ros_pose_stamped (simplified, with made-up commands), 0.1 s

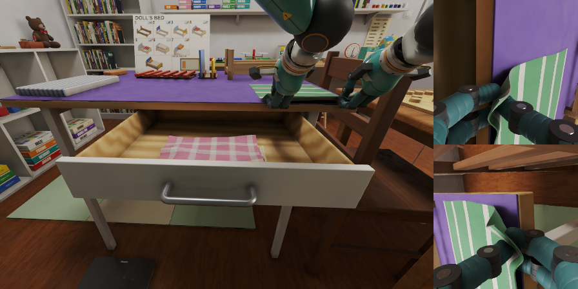R 674 -308 801, 78 -4 -62, -62 3 -79, 0, tips 0 -1 144, 12 7 148, -12 10 144. L 674 -124 801, 79 0 -61, 61 1 79, 0, tips 0 -1 144, 12 -13 146, -12 -13 146. Base. Head 3 29. Camera 184 5 916, 88 4 -48, 5 -100 0
right_pose: {position: {x: 0.6744, y: -0.3084, z: 0.8014}, orientation: {x: -0.619, y: 0.653, z: -0.316, w: 0.301}}
right_gripper: {position: 0.0000}
right_thumb: {thumb_x: 0.0000, thumb_y: -0.0011, thumb_z: 0.1444}
right_index: {index_x: 0.0115, index_y: 0.0071, index_z: 0.1479}
right_middle: {middle_x: -0.0115, middle_y: 0.0101, middle_z: 0.1440}
left_pose: {position: {x: 0.6741, y: -0.1245, z: 0.8014}, orientation: {x: 0.630, y: 0.639, z: 0.311, w: 0.313}}
left_gripper: {position: 0.0000}
left_thumb: {thumb_x: 0.0000, thumb_y: -0.0006, thumb_z: 0.1435}
left_index: {index_x: 0.0115, index_y: -0.0125, index_z: 0.1458}
left_middle: {middle_x: -0.0115, middle_y: -0.0129, middle_z: 0.1455}
base: {forward: 0.0000, left: 0.0000, turn_left: 0.000}
head: {pan: 0.050, tilt: 0.500}

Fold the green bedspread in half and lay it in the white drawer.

right_pose: {position: {x: 0.6734, y: -0.3086, z: 0.8000}, orientation: {x: -0.619, y: 0.653, z: -0.316, w: 0.301}}
right_thumb: {thumb_x: 0.0000, thumb_y: 0.0189, thumb_z: 0.1323}
right_index: {index_x: 0.0115, index_y: -0.0149, index_z: 0.1369}
right_middle: {middle_x: -0.0115, middle_y: 0.0012, middle_z: 0.1400}
left_pose: {position: {x: 0.6721, y: -0.1246, z: 0.7994}, orientation: {x: 0.631, y: 0.638, z: 0.311, w: 0.313}}
left_thumb: {thumb_x: 0.0000, thumb_y: -0.0096, thumb_z: 0.1385}
left_index: {index_x: 0.0115, index_y: -0.0045, index_z: 0.1428}
left_middle: {middle_x: -0.0115, middle_y: -0.0049, middle_z: 0.1425}
base: {forward: 0.0000, left: -0.0001, turn_left: 0.000}
head: {pan: 0.050, tilt: 0.498}
